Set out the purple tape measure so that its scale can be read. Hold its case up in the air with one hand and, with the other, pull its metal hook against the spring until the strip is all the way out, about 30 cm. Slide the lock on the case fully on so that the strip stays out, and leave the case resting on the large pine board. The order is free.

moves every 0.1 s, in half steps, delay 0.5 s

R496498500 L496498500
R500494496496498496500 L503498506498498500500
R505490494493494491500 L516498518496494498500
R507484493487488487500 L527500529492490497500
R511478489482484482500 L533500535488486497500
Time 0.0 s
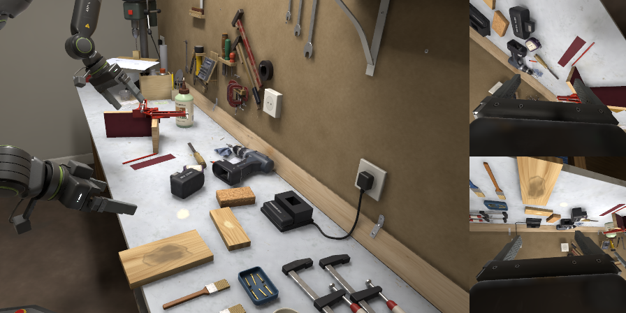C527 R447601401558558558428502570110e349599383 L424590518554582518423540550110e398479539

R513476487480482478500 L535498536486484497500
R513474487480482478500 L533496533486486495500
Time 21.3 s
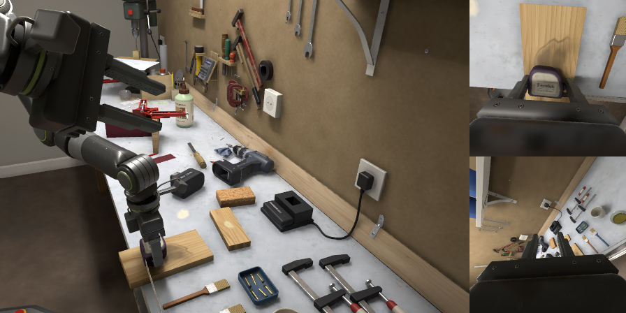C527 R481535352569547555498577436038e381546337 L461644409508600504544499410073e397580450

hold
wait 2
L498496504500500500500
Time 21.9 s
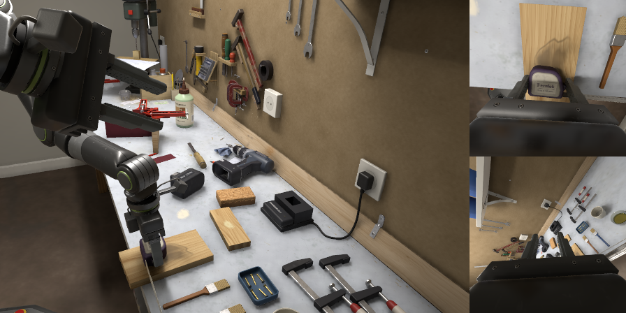C527 R481534352569547555498577436038e381546338 L461644409508600503544499410073e397580450

R496498504
L498498504500500500521
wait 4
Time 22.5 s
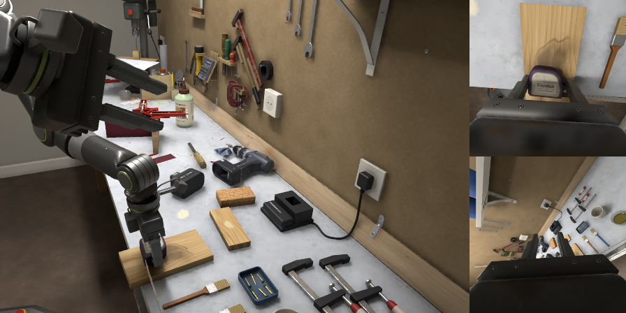C527 R481534352569547555498577436038e381546338 L461644409508600504544500410073e397581450

hold
L496494502
L494486501
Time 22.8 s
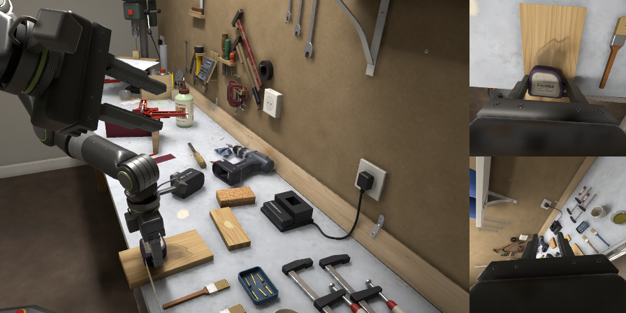C527 R481534352569547555498577436038e381546338 L461644409508600503544500410073e397580450

L494476503
L492458503
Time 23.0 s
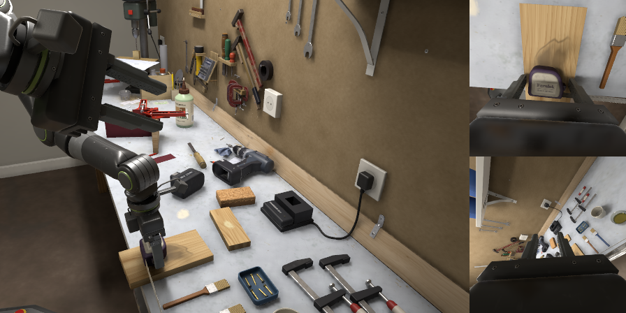C527 R481534352569547555498577436038e381546338 L461644409508600504544500410093e397580450

L492442501
L492436499
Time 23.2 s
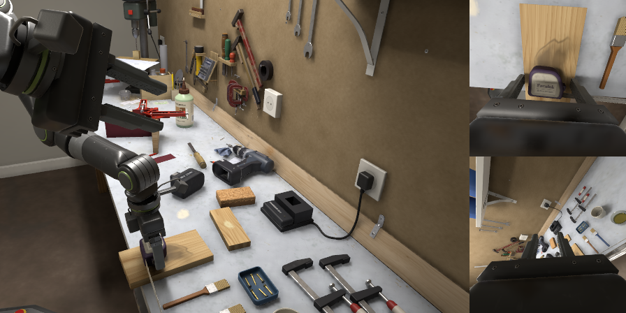C527 R481534352569547555498577436038e381546338 L461644409508600504544500410094e397580450

L492438499
L494448501
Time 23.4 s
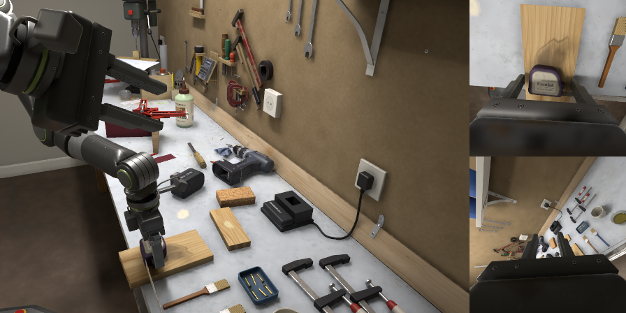C527 R481534352569547555498577436038e381546338 L461642409508600504545500410094e396581450

L496460502
L496472502
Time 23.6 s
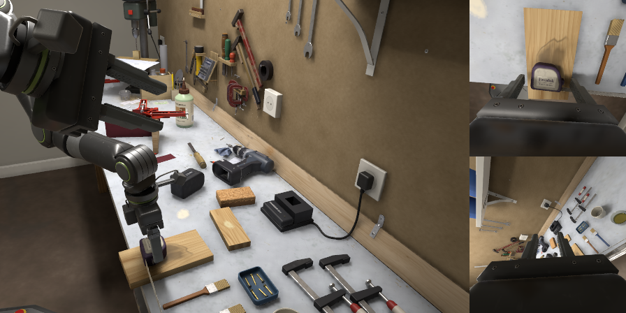C527 R481534352569547555498577436038e381546338 L461637409508600503545499410094e396581450

L496482502
hold
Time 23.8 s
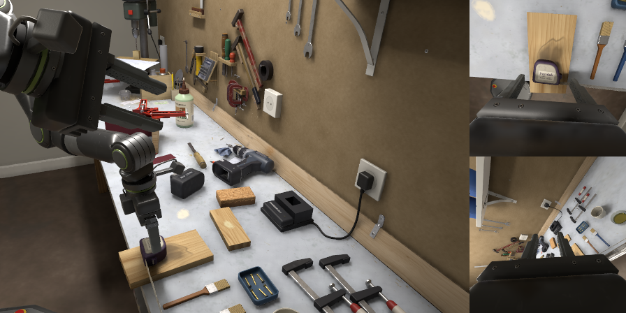C527 R481534352569547555498577436038e381546338 L460630408508600503545499410094e395582449

L498496504
hold
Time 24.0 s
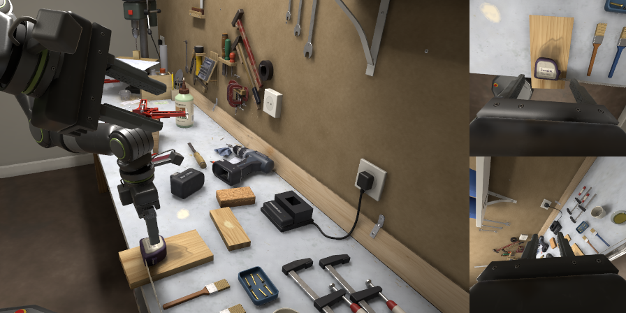C527 R481534352569547555498577436038e381546338 L460625408508600503545499410094e395581449

hold
L498498502
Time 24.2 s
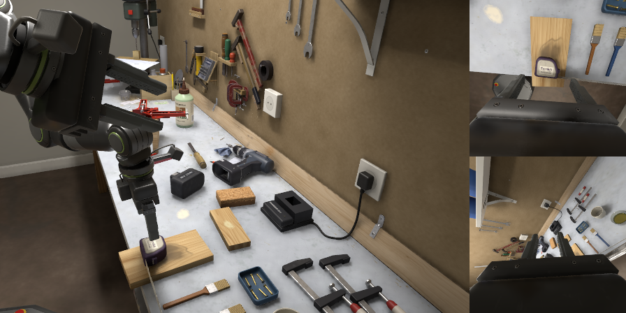C527 R481534352569547555498577436038e381546338 L459622408508600504545500410094e396581448

hold
hold
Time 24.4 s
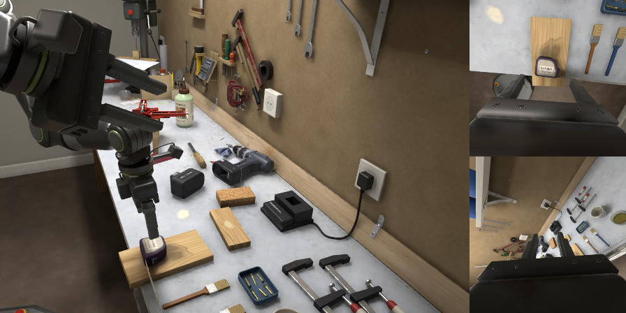C527 R481534352569547555498577436038e381546338 L459622408508600504545500410094e396581448

L500498504
L502498504
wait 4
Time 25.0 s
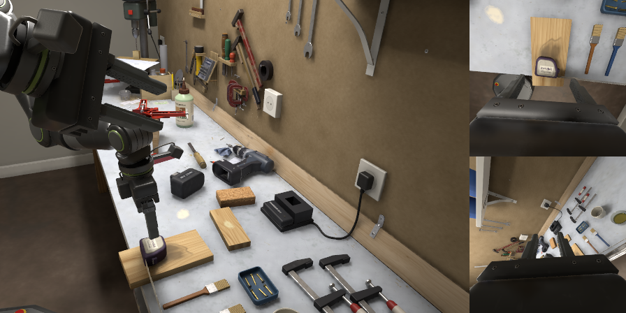C527 R481534352569547555498577436038e381546338 L459622408508600504545500410094e396580448

hold
hold
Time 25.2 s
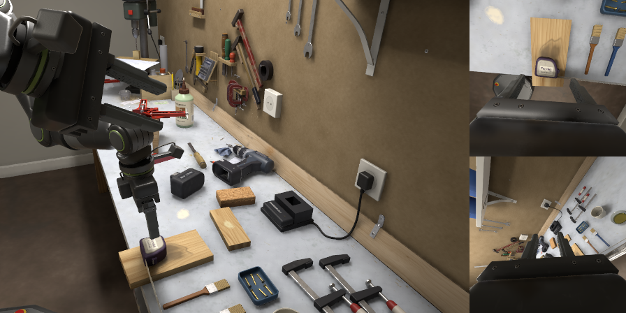C527 R481534352569547555498577436038e381546338 L460622408508600504545500410094e396580449

hold
hold
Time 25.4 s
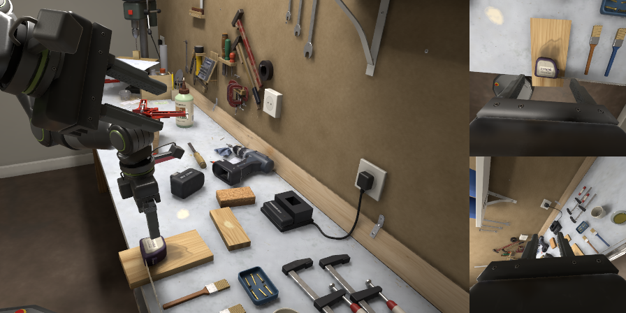C527 R481534352569547555498577436038e381546338 L460622408508600504545500410094e396580449

hold
hold
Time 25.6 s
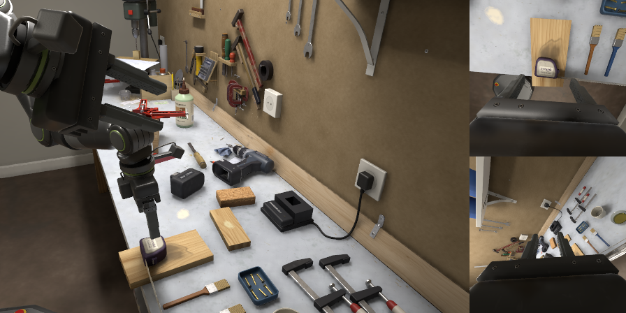C527 R481534352569547555498577436038e381546338 L460622408508600504545500410094e396580449

hold
hold
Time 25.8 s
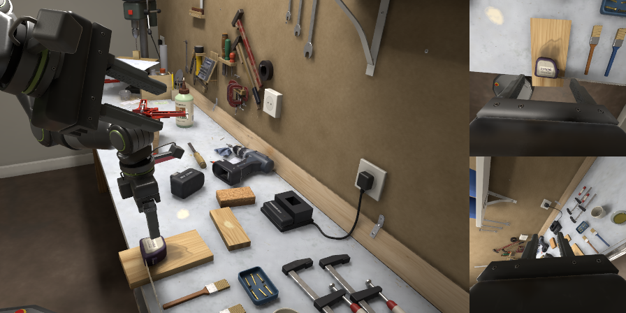C527 R481534352569547555498577436038e381546338 L460622408508600504545500410094e396580449

hold
hold
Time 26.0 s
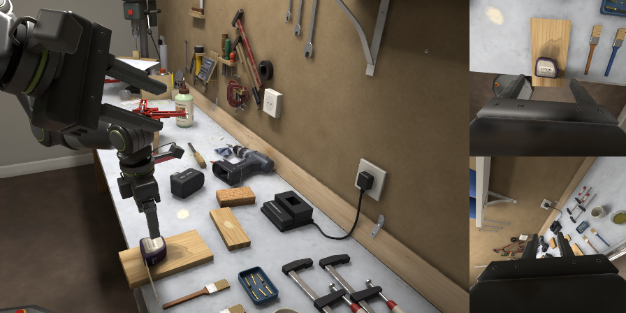C527 R481534352569547555498577436038e381546338 L460622408508600504545500410094e396580449

done
